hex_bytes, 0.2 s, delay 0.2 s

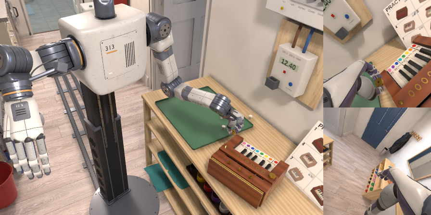R -281 479 439, 0 100 0, 37 0 -93, 96, tips 15 -12 123, 21 106 124, 4 106 125, -13 107 122, -28 104 102. L 346 874 943, 1 100 1, -85 1 -53, 20, tips 15 -28 124, 24 -62 125, 6 -63 125, -10 -42 56, -22 -42 51. Base. Camera 1056, 0 61 79, 100 0 0

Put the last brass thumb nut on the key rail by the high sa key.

80080080080080080000080080080080080080080080080080080080080080080084D8AA84A7F97FD82BF2180080D801800800800800800800800800800800800800800800800
